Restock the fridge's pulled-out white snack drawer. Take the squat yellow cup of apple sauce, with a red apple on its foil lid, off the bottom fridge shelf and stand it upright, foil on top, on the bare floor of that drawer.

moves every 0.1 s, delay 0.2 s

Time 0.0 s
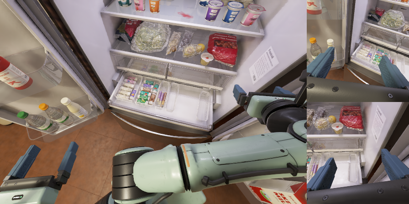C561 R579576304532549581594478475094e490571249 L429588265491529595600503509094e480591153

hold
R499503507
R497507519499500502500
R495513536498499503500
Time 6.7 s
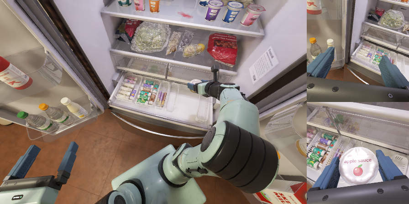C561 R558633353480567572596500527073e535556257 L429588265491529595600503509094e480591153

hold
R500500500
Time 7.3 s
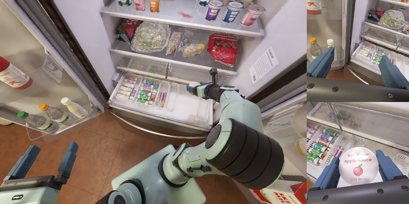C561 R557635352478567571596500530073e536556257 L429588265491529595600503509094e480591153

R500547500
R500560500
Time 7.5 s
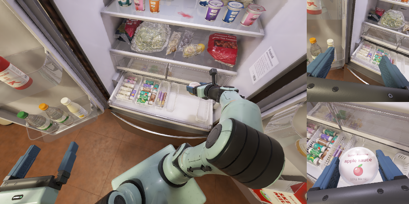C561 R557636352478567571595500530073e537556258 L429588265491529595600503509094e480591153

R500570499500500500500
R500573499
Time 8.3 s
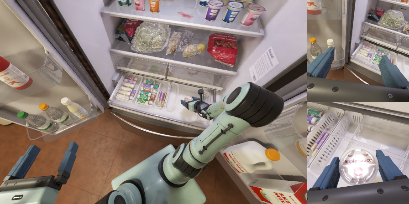C561 R557677353477567571595501530073e562567287 L429588265491529595600503509094e480591153

R500525499e517522520
R500519500e512517515
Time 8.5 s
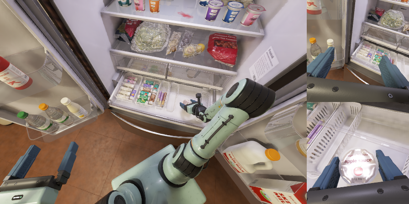C561 R557685352478567571595500530073e567573295 L429588265491529595600503509094e480591153

R500512500e507512510
R500508500e504508506
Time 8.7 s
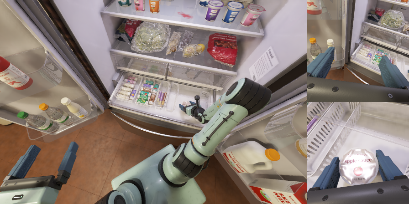C561 R557691352478567571595500530073e571578300 L429588265491529595600503509094e480591153

hold
hold
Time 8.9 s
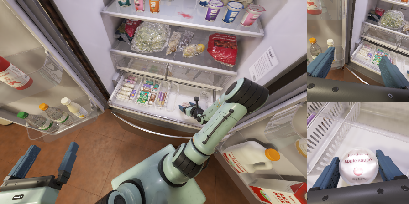C561 R557693352478567571595500530073e572579301 L429588265491529595600503509094e480591153

hold
hold
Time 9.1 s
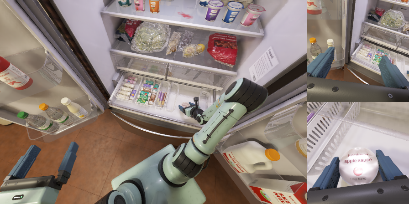C561 R557693352478567571595500530073e572580301 L429588265491529595600503509094e480591153

R500500500500500500500
hold
hold
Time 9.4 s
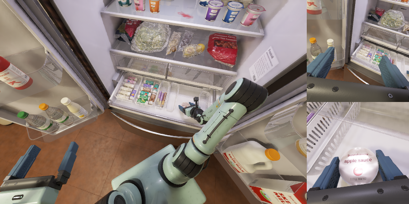C561 R557693352478567571595500530073e572580301 L429588265491529595600503509094e480591153

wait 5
R500500500500500500515
hold
hold
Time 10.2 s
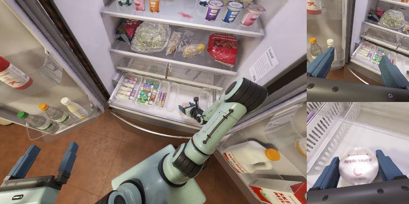C561 R557693352478567571595500530088e572580301 L429588265491529595600503509094e480591153

R500493498499499500500
R499483495498498500500
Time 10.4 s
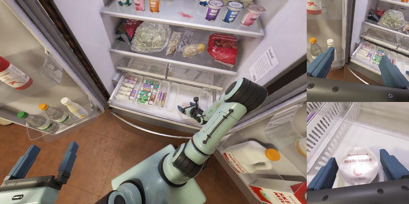C561 R557693352478567571595500530088e572580301 L429588265491529595600503509094e480591153

R497466492497495499500
R495452488495492498500
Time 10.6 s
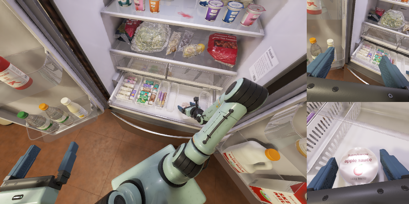C561 R557692352478567570595500530088e572580301 L429588265491529595600503509094e480591153

R495441486494490497500
R495437485493489497500
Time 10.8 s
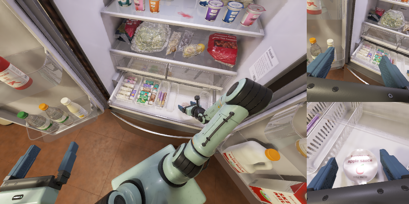C561 R557687351476569569594500533088e569575297 L429588265491529595600503509094e480591153

R496441486494490497500
R497449488494491497500
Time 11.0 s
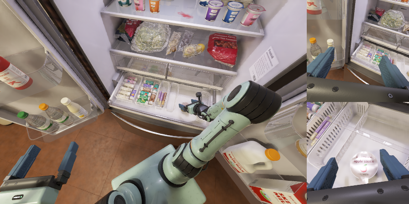C561 R556674348472572564592500540088e559564283 L429588265491529595600503509094e480591153

R499461491495493498500
R499471494496495499500
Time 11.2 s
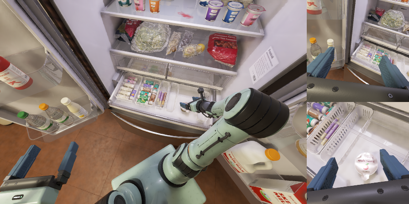C561 R555667346471574561590500544088e555561278 L429588265491529595600503509094e480591153

R499482496497497499500
hold
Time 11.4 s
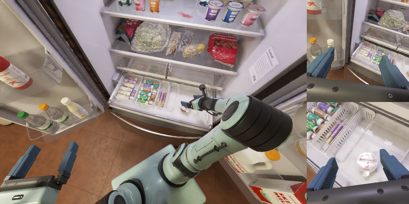C561 R555660345470576558588499547088e550559271 L429588265491529595600503509094e480591153

hold
R500499500
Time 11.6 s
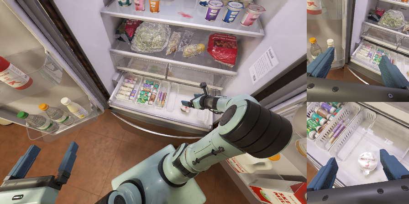C561 R555657344469577556587500549088e547558268 L429588265491529595600503509094e480591153

hold
hold
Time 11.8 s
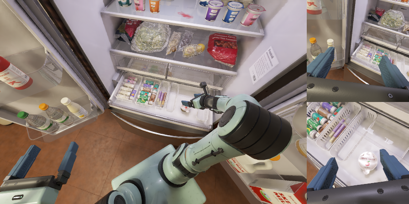C561 R555657344469577556587500549088e546558267 L429588265491529595600503509094e480591153

hold
hold
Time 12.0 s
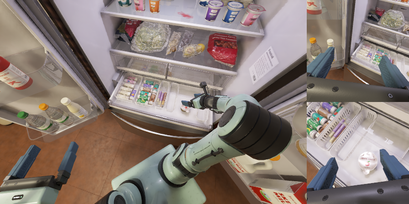C561 R555657344469577556587500549088e546558267 L429588265491529595600503509094e480591153

hold
hold
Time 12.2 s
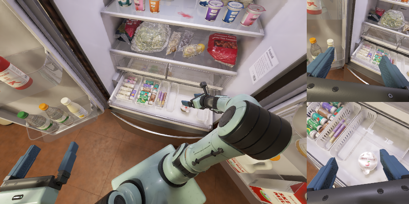C561 R555657344469577556587500549088e546558267 L429588265491529595600503509094e480591153

hold
hold
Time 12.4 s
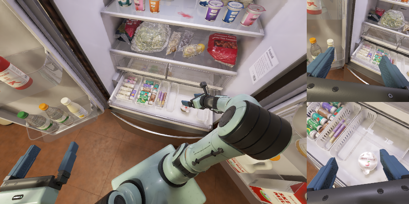C561 R555657344469577556587500549088e546558267 L429588265491529595600503509094e480591153

done
